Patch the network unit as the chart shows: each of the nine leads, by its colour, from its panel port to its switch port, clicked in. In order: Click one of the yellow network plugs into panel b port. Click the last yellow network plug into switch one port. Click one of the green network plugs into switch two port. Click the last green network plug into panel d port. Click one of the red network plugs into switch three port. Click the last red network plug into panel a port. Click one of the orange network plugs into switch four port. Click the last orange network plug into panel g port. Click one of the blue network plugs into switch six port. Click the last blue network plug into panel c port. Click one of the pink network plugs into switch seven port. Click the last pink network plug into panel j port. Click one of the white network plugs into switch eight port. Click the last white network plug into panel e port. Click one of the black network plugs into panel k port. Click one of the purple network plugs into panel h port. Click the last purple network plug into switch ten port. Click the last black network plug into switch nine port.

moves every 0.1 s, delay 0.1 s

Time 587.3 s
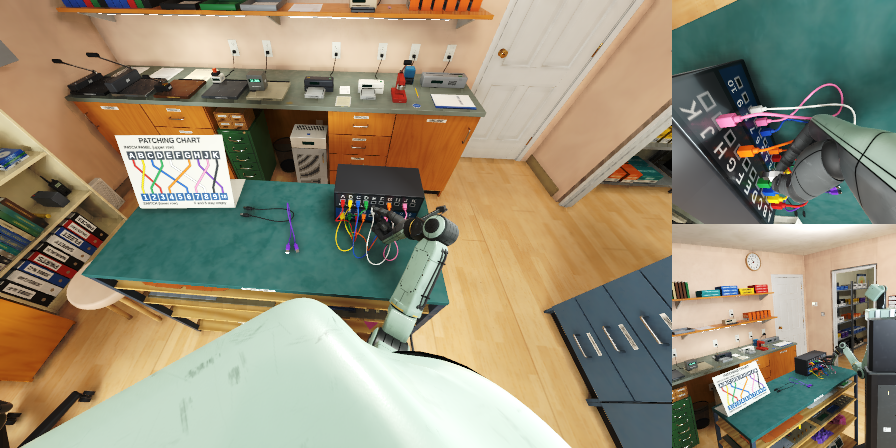C552 R536654383440507580494599487000t519542649i522568652m508553577r487551568e530659273 E559552

R502503510500500502500r500501499
R501503509500500502500i502486496
R501501506m500500499
R501499504
R501499504
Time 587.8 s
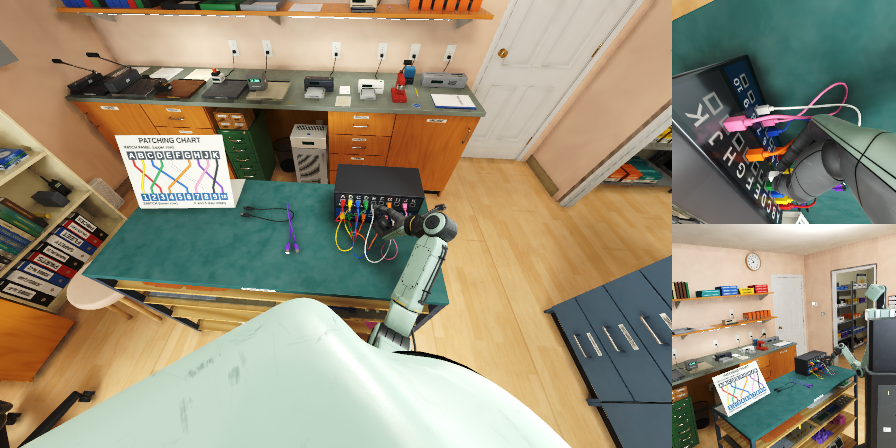C552 R536656388440505580490599487000t519542649i522568652m508554576r487552567e531658276 E559552

R500500504
R499500504t501514496i502484495
R499499504t502516495i503482494
R499499505t502518495i503480493
R499499505t503520494i504478492
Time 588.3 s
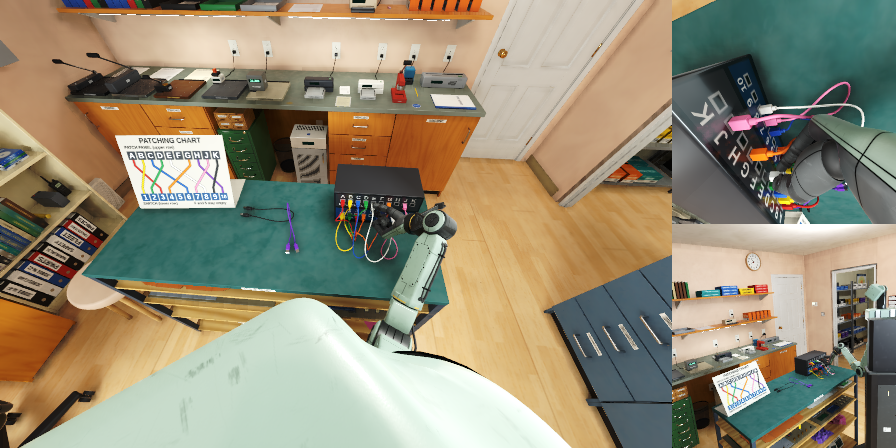C552 R536656389440505580490599486000t518543649i522568652m508554576r487552567e532657277 E559552

Rt504522493i504476491
R500499503t504524492i504474490
hold
hold
hold
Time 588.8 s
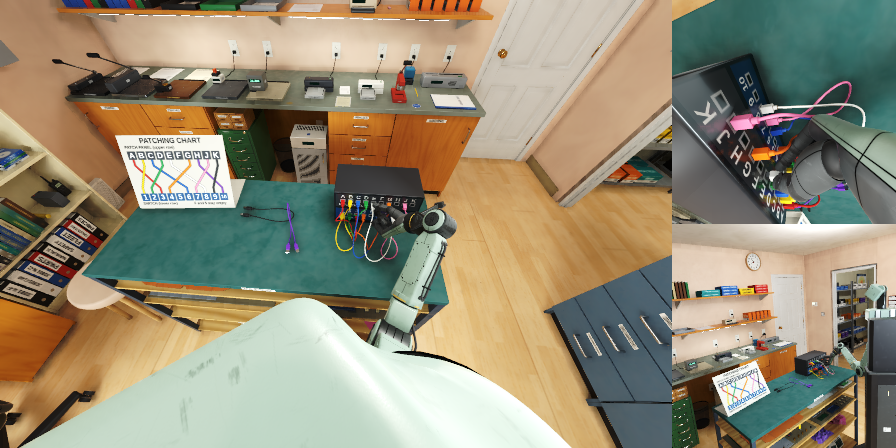C552 R536655390440505580490599486000t518544649i523568652m508554576r487552567e532657278 E559552

hold
R499500504
R499500505
R499499506
R499499507
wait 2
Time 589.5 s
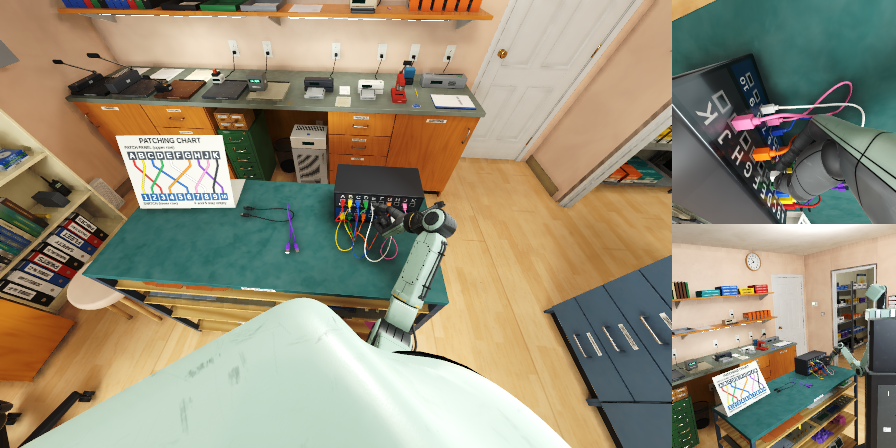C552 R536655391440505580490598486000t517545649i523568652m508554576r487552567e532657279 E559552

hold
R499499506500500500500
R499499505499500500500
R498499505499502500500
R497499505499503500500
R498499506499501500500
R500500506499497500500
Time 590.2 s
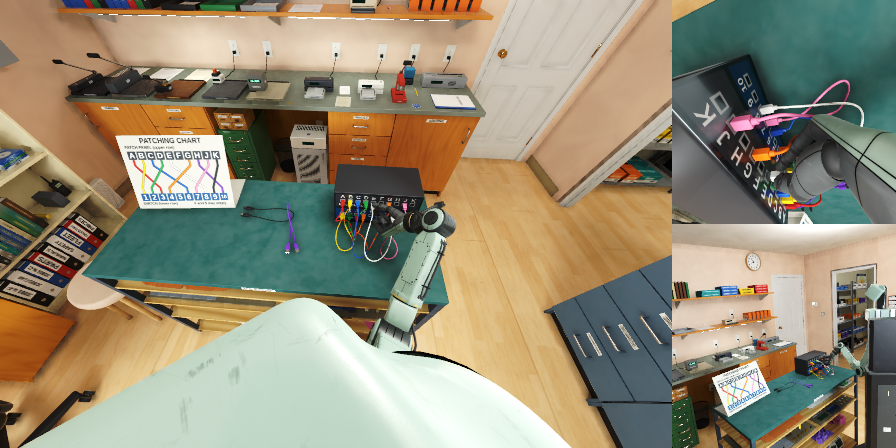C552 R536655390442506581489598484000t517545649i523568652m508554576r487552567e532657278 E559552

R502499507498493500500
R502499508498492500500
R500498507499498499500
R496499505500506499500
R494500504501509499500
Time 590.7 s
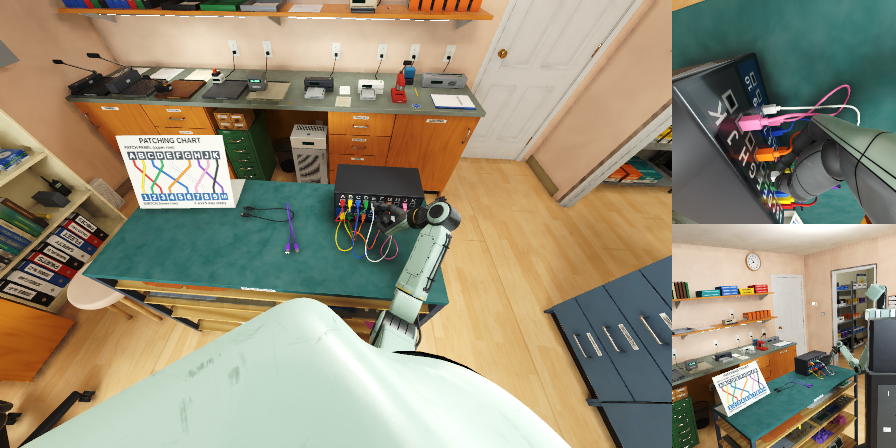C552 R537655391436509576490598480000t516545649i523569652m508554576r487552567e534654282 E559552

R493501505501508499500
R496501506501502500500
R500500506500495500500
R500500507500495500500
R499500506
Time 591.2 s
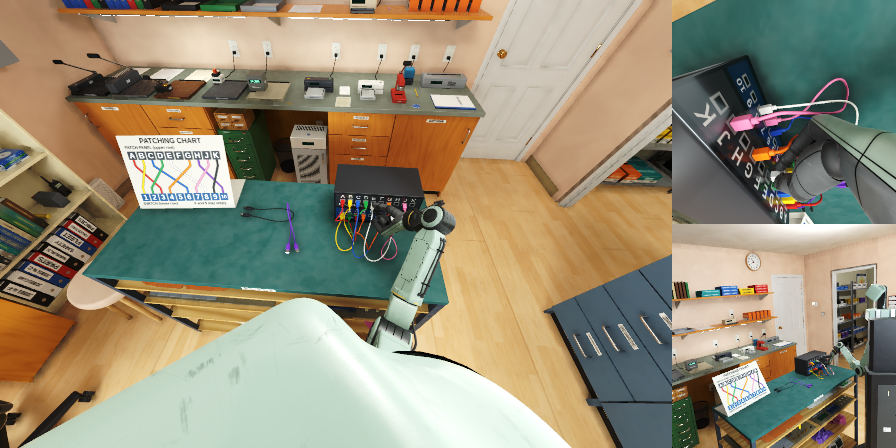C552 R536655391441509580489598481000t516545649i523569652m508554576r487552567e533656280 E559552

hold
hold
R498500503
R498500501
R499500501
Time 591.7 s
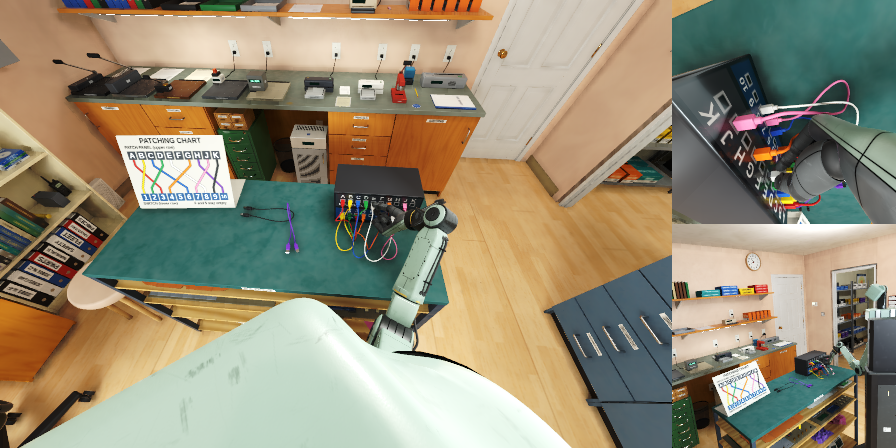C552 R536655391440508579489598482000t516545649i523569652m508554576r487552567e533656280 E559552

hold
hold
Rt504520493i502476491m500500501r500499501
Rt504509496i501488495m500499506r500498505
Rt503496499i499505499m500498509r500499506
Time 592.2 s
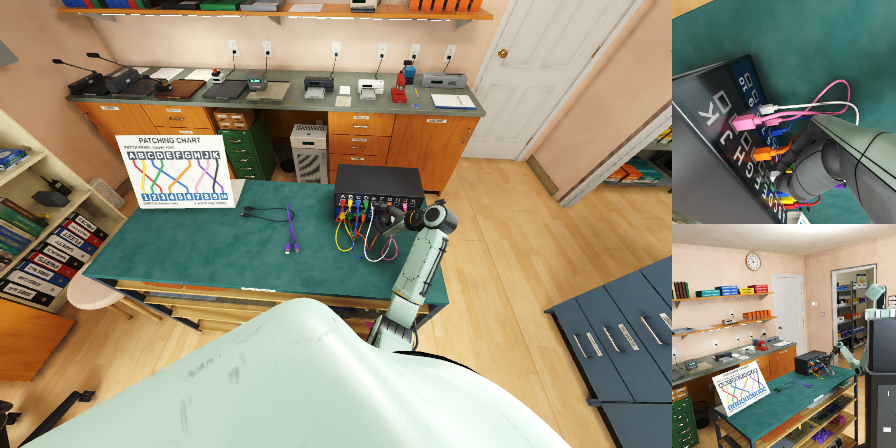C552 R536655390440508580489598482000t516544649i521568652m508554577r487551568e533656280 E559552

Rt503493500i499508499m500500507r500497509
Rt503492500i498508498m500500507r500498508
Ri499506499m500499504
Rt500498500m500500504
hold
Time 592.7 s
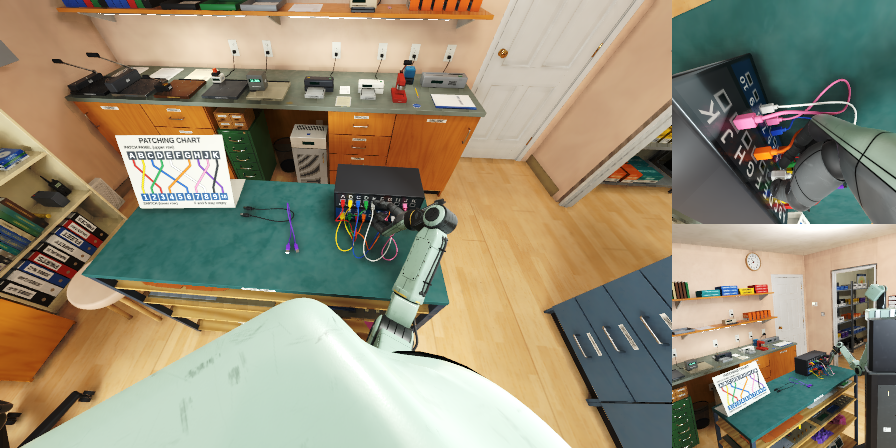C552 R536655390440508579489598482010t520536648i521577650m508552588r487548580e533656280 E559552

hold
Rt500501500
R500500500500499499500
R500499500500499498500i500499500
R500498500501498497500
R499497500501498496500i500498500
R499497500501498496500
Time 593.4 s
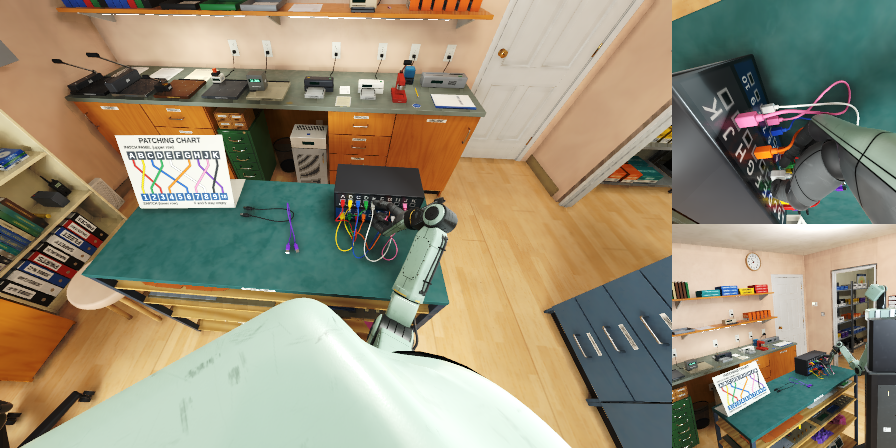C552 R536655390439510578492598482009t519537648i521578650m508553590r487548580e533655280 E559552

R500498500501498496500
hold
R500499500500499499500
hold
hold
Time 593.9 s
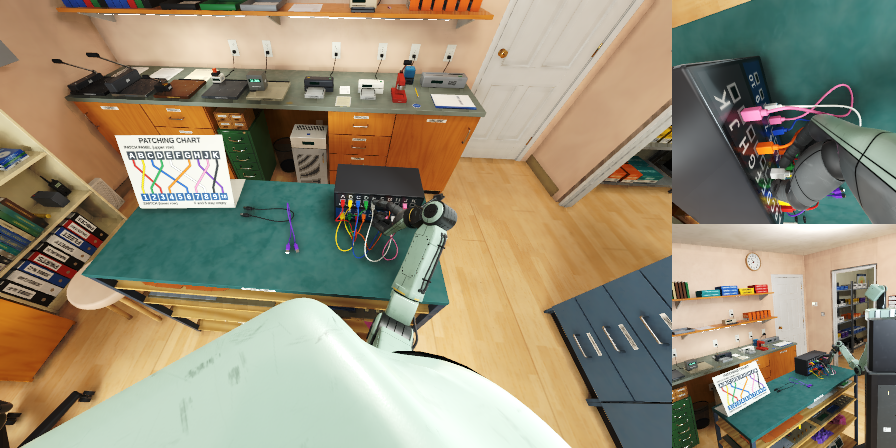C552 R536654390437512577498599483009t519537648i521576650m508553590r487548580e533655281 E559552

hold
Rt500502500i500498500
Rt500504500i500496500
hold
Rt500504500i500501500
Rt500503500
Rt500503500
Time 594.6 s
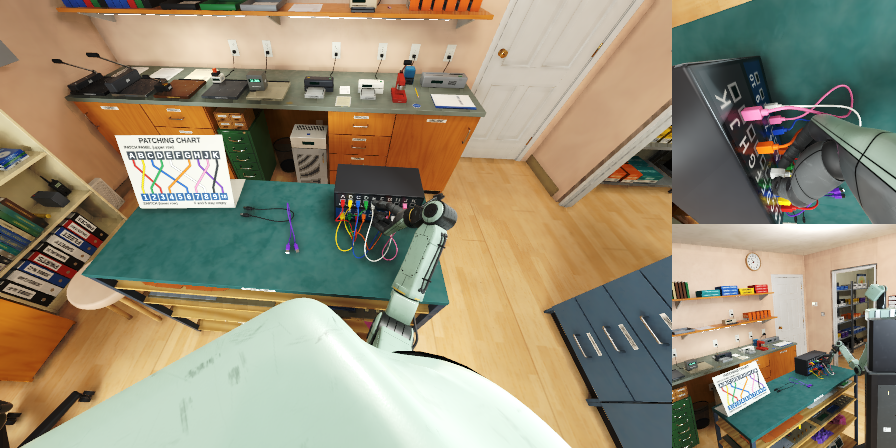C552 R536654390437512577498598483004t519541648i521574650m508553590r487548580e533655281 E559552

Rt500503500
Rt500503500
Rt500503500
Rt500503500
Rt500504500
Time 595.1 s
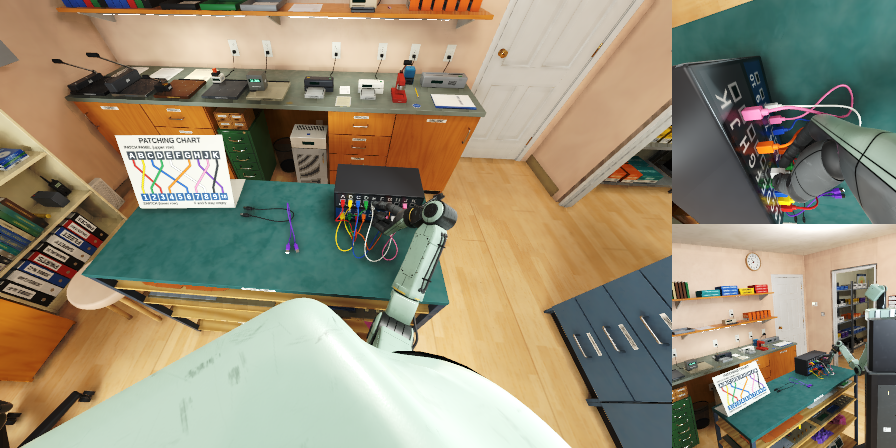C552 R536654390437512577498598483000t520545648i521576650m508553590r487548580e533655281 E559552

Rt501505498i501494498m500499499
Rt502517493i503481494m500499496r500500497
Rt503528487i505470488r500500496
Rt504531486i506469487m500500496
Rm500500496r500500496
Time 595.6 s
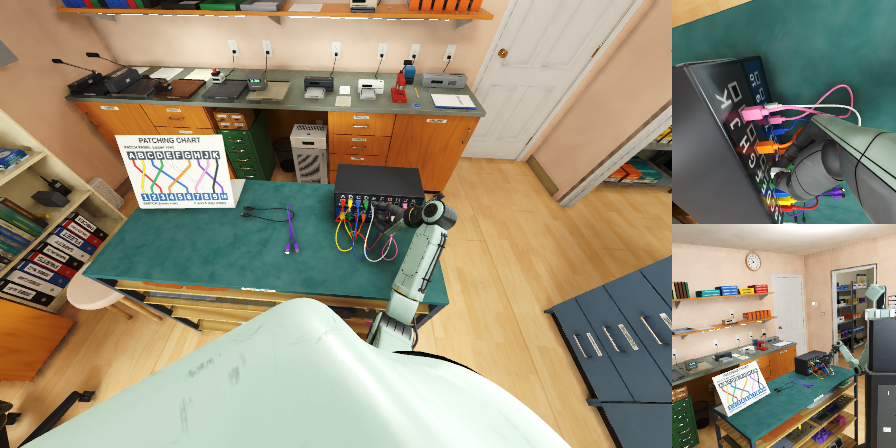C552 R536654390437512577498598483000t520548648i522573649m508552587r487548577e533655281 E559552

Rm500500496
Rm500500496r500500497
Rm500500496r500501497
R500500501499500500500
R500499503496500500500m500500496r500501497
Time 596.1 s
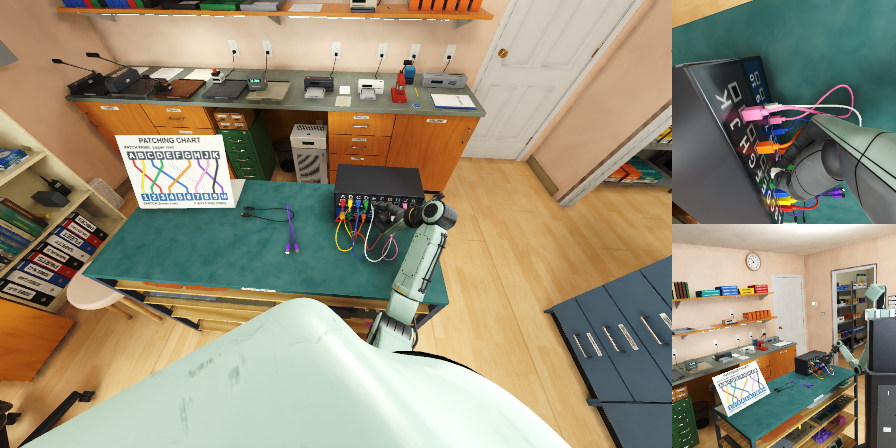C552 R536654390437512577498599483000t520548648i521572649m508552580r487549572e533655281 E559552

R500498505494500500500
R500498507494500501500m500501498r500501498
R499498508494503500500
R496500509495507499500m500501499r500502498
R496500510495505500500
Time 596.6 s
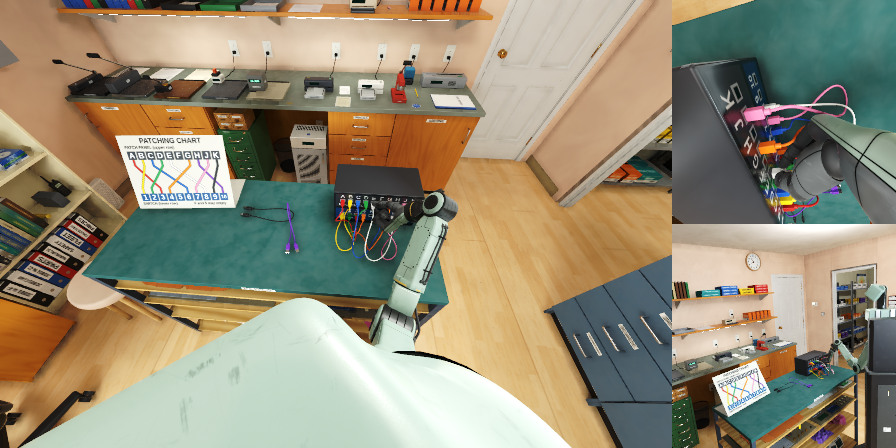C552 R536654392438519576497596473000t518549648i521573649m509553576r487550569e534652287 E559552

R499499511493497501500
R502498511494491502500
R503498511496490502500
R501499509
R497500507501503499500
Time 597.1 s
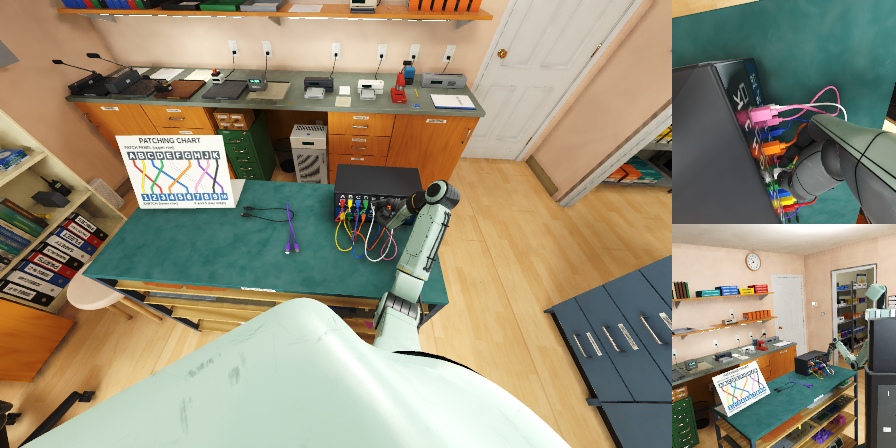C552 R537653393433526570497593463000t515551647i521574650m509554576r487552567e538647294 E559552

R494501505502509498500
R492501504503511497500
R494500504502506498500
R498499505500497501500
R501500507499491502500
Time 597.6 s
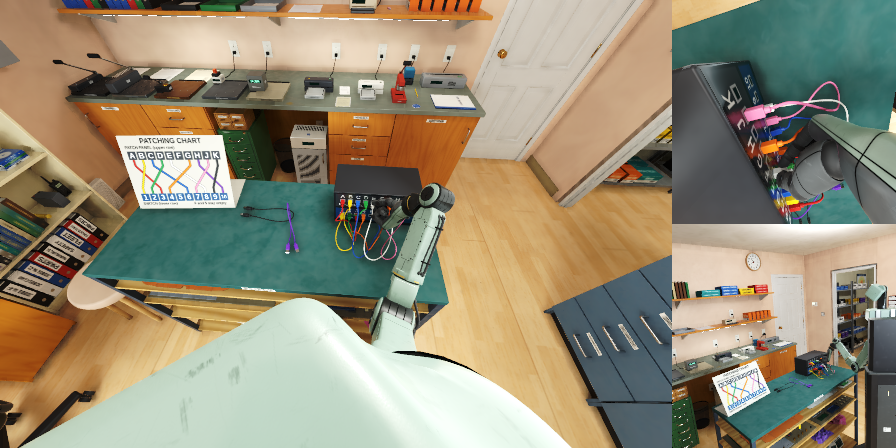C552 R536653394442526577496594466000t516551647i521574650m509554576r487552567e534650290 E559552

R503501507499489502500
hold
R497500504500503499500
R494500503501509498500
R492499503502510497500
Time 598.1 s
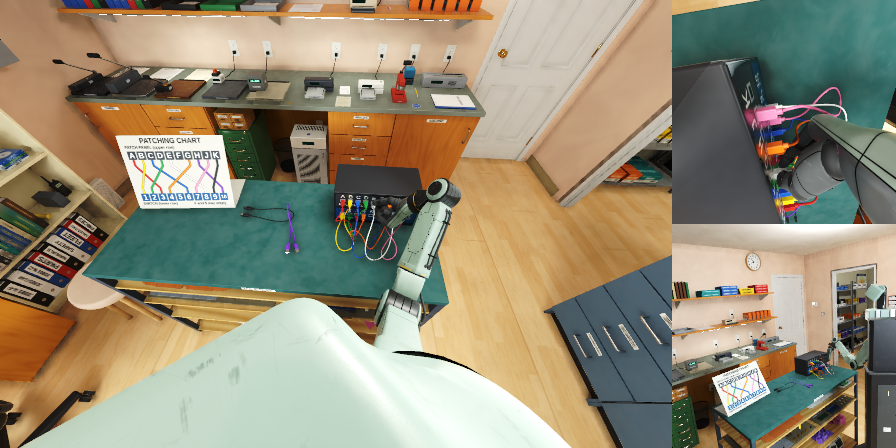C552 R537653394434526571497593463000t515551647i521574650m509554576r487552567e537647293 E559552

hold
R497501505500497501500
R499501506500494502500
R499500506500496501500
R498500505
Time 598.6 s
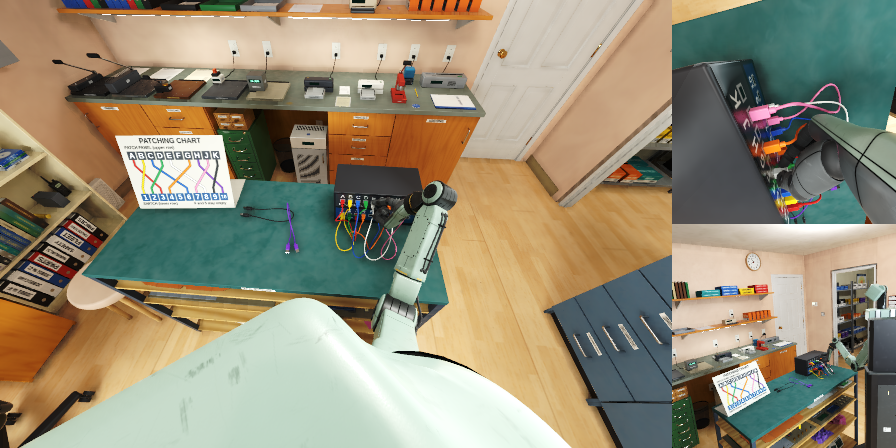C552 R536653394438526574496593464000t515551647i521574650m509554576r487552567e536649292 E559552

hold
hold
R497500506
hold
R497501507
R498501508
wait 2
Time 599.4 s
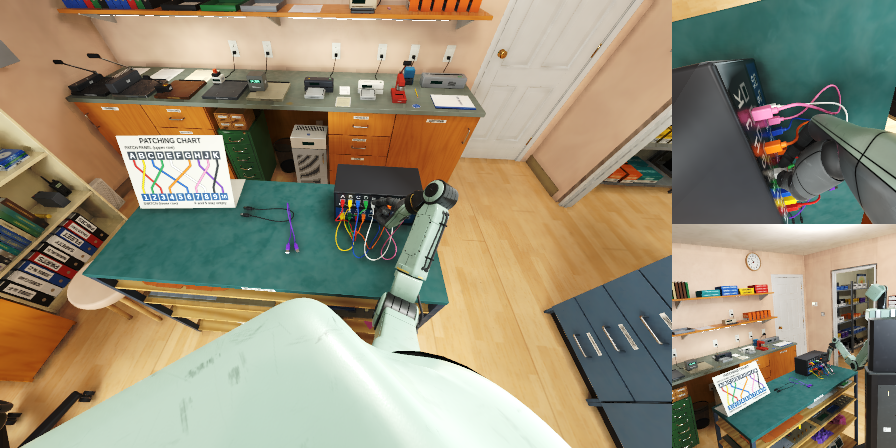C552 R537653394437526573497593464000t515551646i521574650m509554576r487552567e536648293 E559552

R497500507
hold
hold
R498501504504500499500
R498501501507500499500
R499502499508500499500
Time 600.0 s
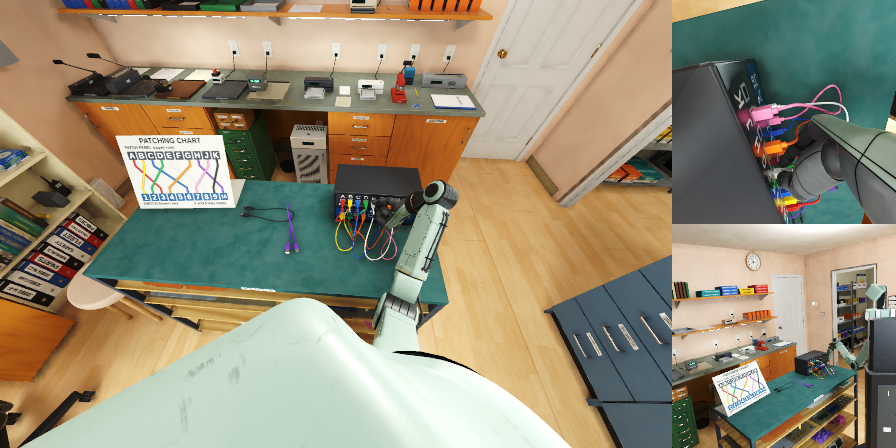C552 R537653394437525573497594466000t515551647i521574650m509554576r487552567e536649292 E559552

R499502497508500500500
R499500498505500500500
R500499499
hold
hold
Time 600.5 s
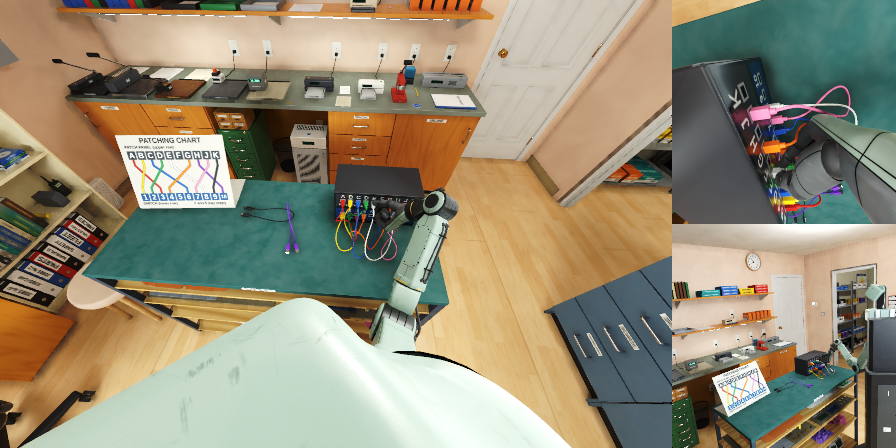C552 R537653392437518576498597475000t517550647i521574650m509554576r487552567e535652286 E559552

R500500499
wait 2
Rt505526488i505471488m500500501r500500501
Rt504511495i503483494m500499506r500498505
Rt502493500i499497499m500499507r500499506
Rt500487501i494503500m499498510r500497509
Rt502487502m499500509r500498508
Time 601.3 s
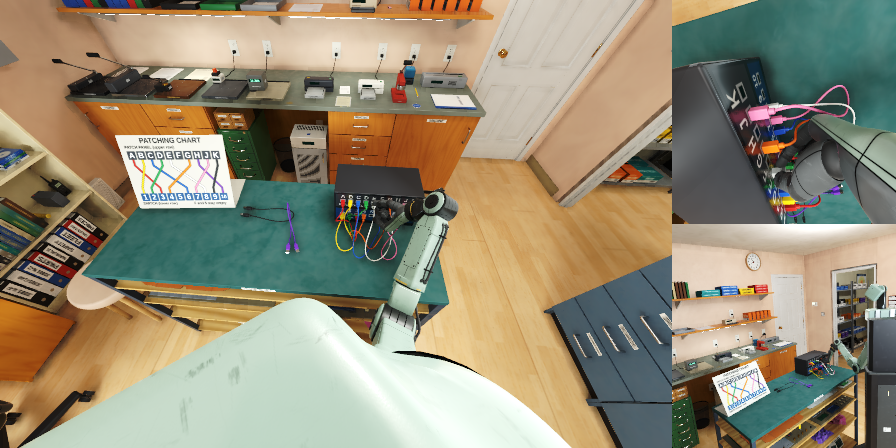C552 R537653392437518576498597475000t518547647i524573650m509553581r487550571e535652286 E559552

Ri498503500
Rt500496501i497502500
Rt500498500
R502499498i498500500
R505498494
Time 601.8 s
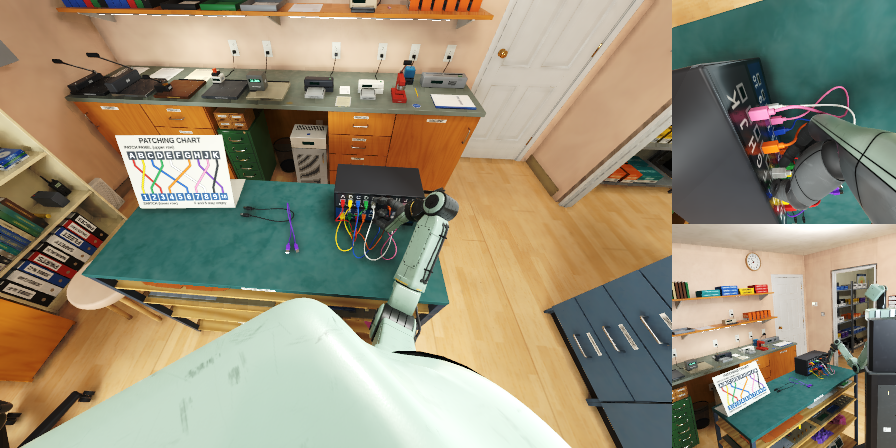C552 R537653392437518576498597476009t519536649i520577650m508552590r487548579e535652286 E559552

R510498488t501500500
R514496484i499498500
R515495482t500501500
R514496483
R512497485i500499499
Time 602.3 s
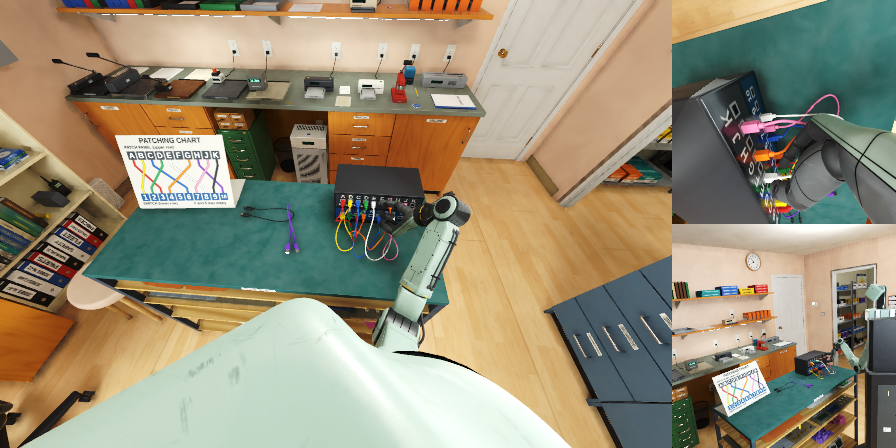C552 R542651385437518576498597476010t520536649i521576651m508553590r487548579e537653283 E559552

R510498488
R506498492
hold
hold
hold
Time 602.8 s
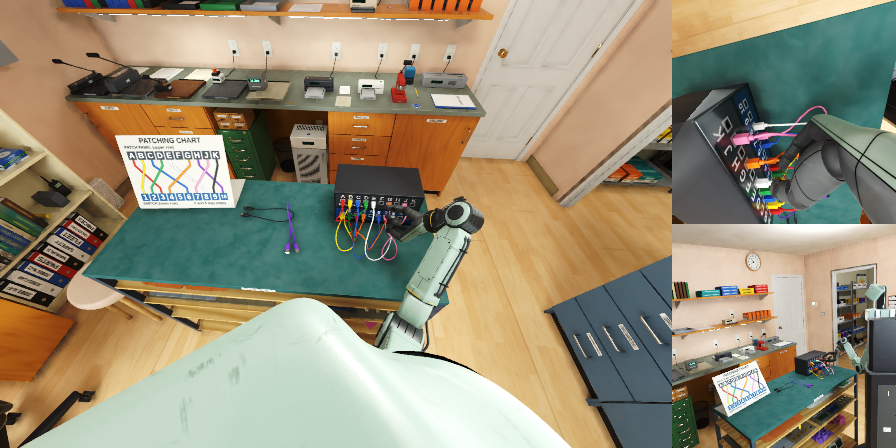C552 R547650380437518576498597476009t519536649i521575650m508553590r487548579e539654281 E559552

R497495503502498499500
R494488505504496498500
R489483507505494497500
R484481508507492497500
R478479510509490495500
